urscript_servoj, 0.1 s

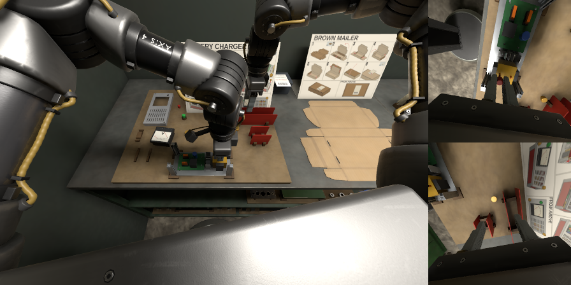R joints 121 26 -121 100 -69 24 82, 540 -230 168, 0 0 -100, 98 -19 0, 63. L joints 114 -14 -105 106 -63 17 111, 363 -83 109, 0 0 -100, 98 -19 0, 13. Torso joints 718. Base. Head -11 55. Camera 121 -14 543, 56 -11 -82, -19 -98 0
servoj([2.1077, 0.4599, -2.1090, 1.7494, -1.2067, 0.4187, 1.4285]) # right
rq_move(110) # right
servoj([1.9923, -0.2501, -1.8327, 1.8550, -1.1021, 0.2899, 1.9319]) # left
rq_move(225) # left
set_torso([0.718])
set_base([0.000, 0.000, 0.0000])
set_head([-0.1920, 0.9600])

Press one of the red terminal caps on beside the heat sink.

servoj([2.1079, 0.4607, -2.1090, 1.7503, -1.2067, 0.4184, 1.4287]) # right
servoj([1.9924, -0.2513, -1.8327, 1.8539, -1.1024, 0.2906, 1.9318]) # left
rq_move(255) # left
set_base([0.000, 0.000, -0.0002])
